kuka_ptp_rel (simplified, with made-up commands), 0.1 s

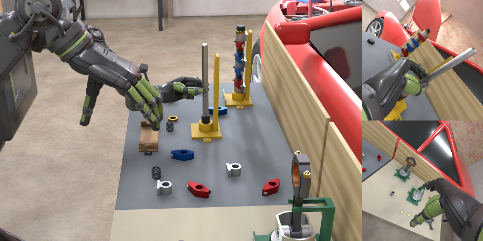R joints 127 81 -82 99 91 -98 18, 399 -446 437, 0 0 -100, 100 0 0, 96, tips 15 -12 123, 21 106 124, 4 106 125, -13 107 122, -28 104 102. L joints 55 57 -92 104 141 72 25, 585 298 162, 93 -37 0, -37 -93 -4, 13, tips 15 -32 124, 24 -60 125, 7 -60 126, -10 -43 56, -22 -41 51. Torso joints 390. Base. Camera 491 -1196 816, 1 89 -46, 100 -2 -2

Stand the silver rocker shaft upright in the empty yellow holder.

L: PTP_REL {A1 0.06, A2 0.00, A3 0.15, A4 -0.26, A5 0.65, A6 -0.58, A7 0.20}
L: GRIP(0.0)
